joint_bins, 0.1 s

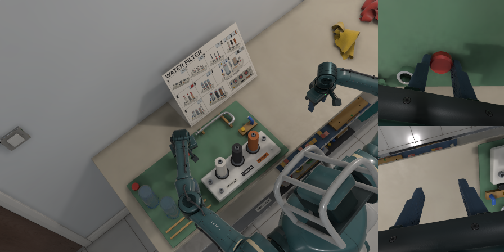R joints 103 78 -82 116 102 -107 40, 361 -360 1063, 0 0 -100, 0 100 0, 54. L joints 80 12 -91 44 83 -74 18, 638 122 847, 12 -3 -99, 26 96 0, 33. Torso joints 381. Base. Camera -39 374 2393, 44 -20 -88, -62 -78 -13

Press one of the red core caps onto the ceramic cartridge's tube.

128 128 128 128 128 128 128 126 130 131 129 134 128 125 131 0 128 128 128 128
